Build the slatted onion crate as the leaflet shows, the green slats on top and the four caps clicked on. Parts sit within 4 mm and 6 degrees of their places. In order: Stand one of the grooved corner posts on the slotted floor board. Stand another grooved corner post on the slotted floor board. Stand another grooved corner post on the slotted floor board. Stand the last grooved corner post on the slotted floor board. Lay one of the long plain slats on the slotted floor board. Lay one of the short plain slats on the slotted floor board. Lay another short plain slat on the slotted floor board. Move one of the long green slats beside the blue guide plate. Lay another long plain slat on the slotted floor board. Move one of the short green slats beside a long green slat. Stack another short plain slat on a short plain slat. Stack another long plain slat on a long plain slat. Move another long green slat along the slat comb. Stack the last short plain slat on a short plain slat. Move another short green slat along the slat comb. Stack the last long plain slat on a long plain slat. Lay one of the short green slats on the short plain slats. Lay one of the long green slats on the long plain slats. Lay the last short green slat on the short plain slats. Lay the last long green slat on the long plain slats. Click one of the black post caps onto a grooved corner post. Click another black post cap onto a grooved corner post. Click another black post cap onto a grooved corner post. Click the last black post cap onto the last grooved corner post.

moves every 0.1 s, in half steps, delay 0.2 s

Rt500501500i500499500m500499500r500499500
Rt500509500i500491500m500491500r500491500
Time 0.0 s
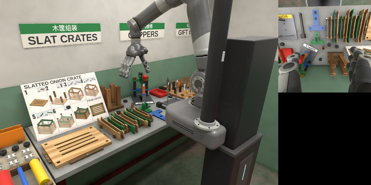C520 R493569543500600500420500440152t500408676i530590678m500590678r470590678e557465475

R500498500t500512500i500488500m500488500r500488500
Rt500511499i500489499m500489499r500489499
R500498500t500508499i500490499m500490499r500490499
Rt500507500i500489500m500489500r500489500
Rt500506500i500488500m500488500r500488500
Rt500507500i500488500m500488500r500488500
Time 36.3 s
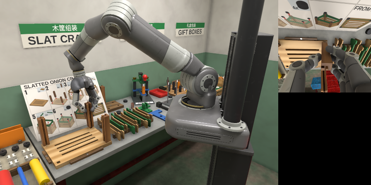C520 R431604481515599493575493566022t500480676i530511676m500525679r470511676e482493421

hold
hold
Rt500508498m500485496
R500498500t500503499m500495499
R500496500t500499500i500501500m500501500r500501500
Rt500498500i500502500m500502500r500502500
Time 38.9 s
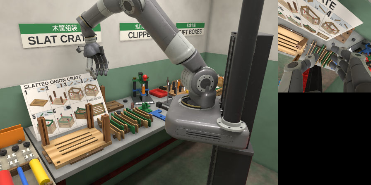C520 R441564520510599510527487595037t500469676i530529678m500529678r470529678e497476441

R502522610510434512500
R495546592510432514500
R484572574508432513500
R478588557506438513500
R477592543504446513500
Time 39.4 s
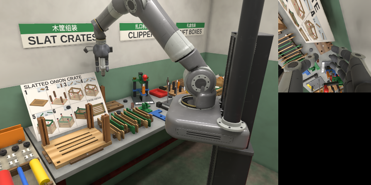C520 R440571549491598519466479591037t500469676i530529678m500529678r470529678e500476460

R484574526502464511500
R492550509501482506500
R496528499
hold
hold
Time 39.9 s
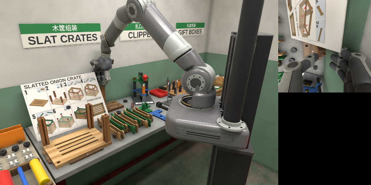C520 R436590557478596516437474573037t500469676i530529678m500529678r470529678e500481472

hold
R502514500500500502500
R504528501502500502500t500504500i500496500m500496500r500496500e492508501
R502538500t500512500i500488500m500489500r500488500
R498542498m500488500
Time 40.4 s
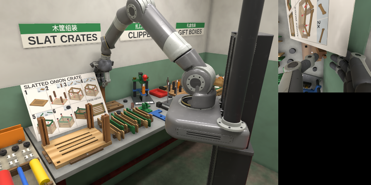C520 R436593558477596516438473573037t500469676i530529678m500529678r470529678e499482472

R500540500t500503499i500499499m500498499r500499499
R502532502t500506497i500500499m500496498r500500499
R502520498t500510495i500498498m500492496r500498498
R503508494t500512495
Rt500510497i500495499m500489497r500495499
